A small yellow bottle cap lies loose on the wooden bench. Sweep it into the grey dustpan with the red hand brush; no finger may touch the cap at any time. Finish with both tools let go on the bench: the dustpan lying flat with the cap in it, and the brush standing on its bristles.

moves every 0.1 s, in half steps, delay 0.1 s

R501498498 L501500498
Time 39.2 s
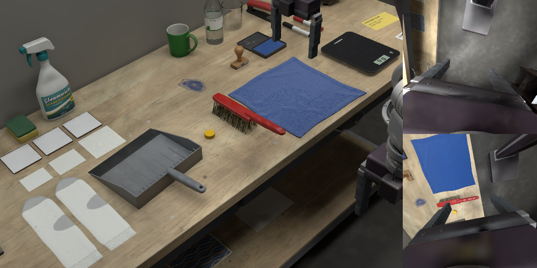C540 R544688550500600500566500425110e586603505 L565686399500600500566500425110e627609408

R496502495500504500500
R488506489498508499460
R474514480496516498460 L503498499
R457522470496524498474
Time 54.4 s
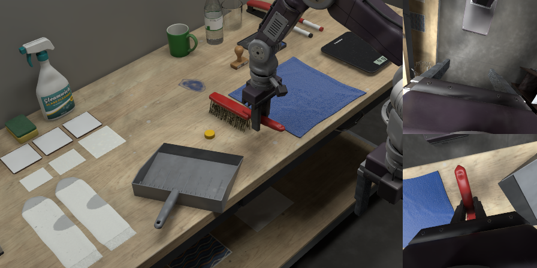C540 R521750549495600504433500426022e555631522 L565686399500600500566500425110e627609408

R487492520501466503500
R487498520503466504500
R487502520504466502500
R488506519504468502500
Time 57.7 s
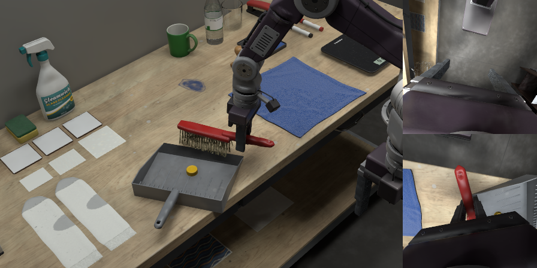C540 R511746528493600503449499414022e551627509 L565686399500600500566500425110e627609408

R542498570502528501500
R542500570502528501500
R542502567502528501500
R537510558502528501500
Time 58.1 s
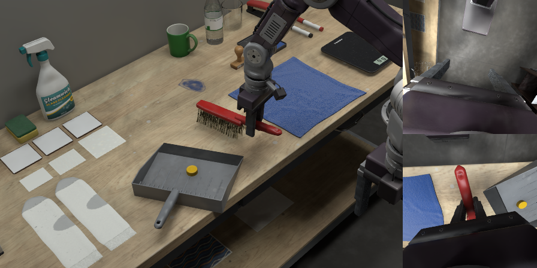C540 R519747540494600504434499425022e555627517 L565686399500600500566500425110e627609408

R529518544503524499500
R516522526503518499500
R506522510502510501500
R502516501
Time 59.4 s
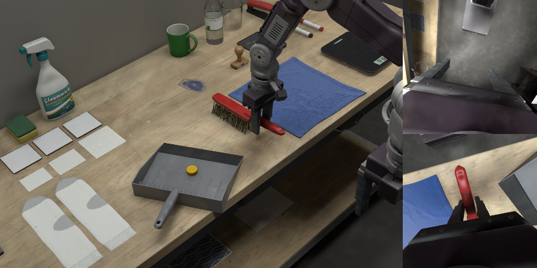C540 R523753547495600505424500435030e554632522 L565686398500600500566500425110e627609408

R501496498500500500535
hold
hold
hold
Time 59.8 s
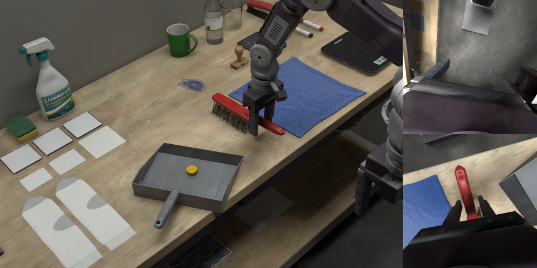C540 R522753547495600505424500435065e554632522 L565686399500600500566500425110e627609408

R503488499
R503470499
R503444499
R504422497
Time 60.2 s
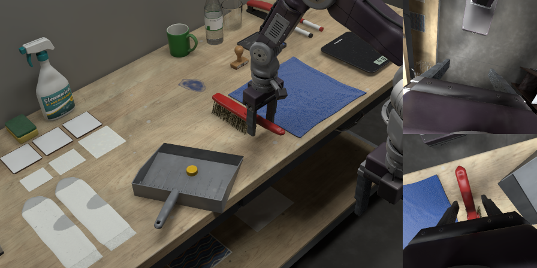C540 R522747547495600505424500435065e557628520 L565686399500600500566500425110e627609408

R505408496
R505404496
R505414496
R504434497
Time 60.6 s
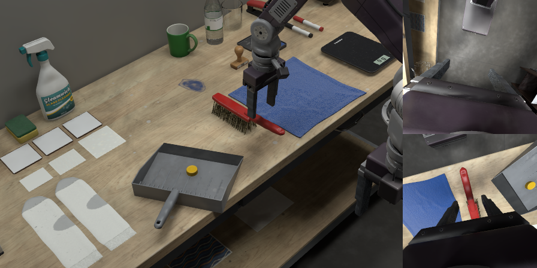C540 R523728546495600506424500435065e564617514 L565686398500600500566500425110e627609408

R503458499
R503480499
hold
hold
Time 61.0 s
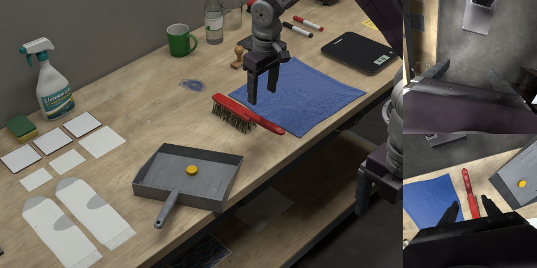C540 R523723546495600505424500435065e566614513 L565686399500600500566500425110e627609409

hold
hold
hold
hold
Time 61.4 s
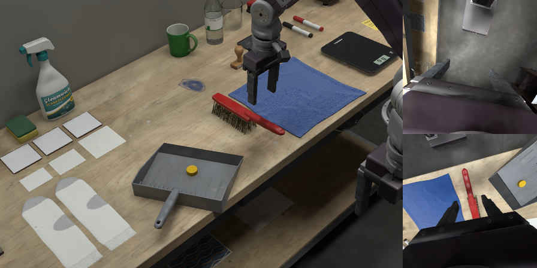C540 R523723546495600505424500435065e566615513 L565686399500600500566500425110e627609408

hold
hold
hold
hold
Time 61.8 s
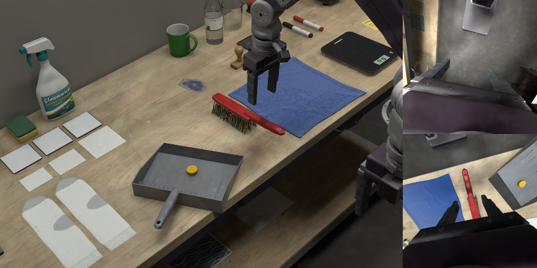C540 R523723546495600505424500435065e566615513 L565686399500600500566500425110e627609408

done
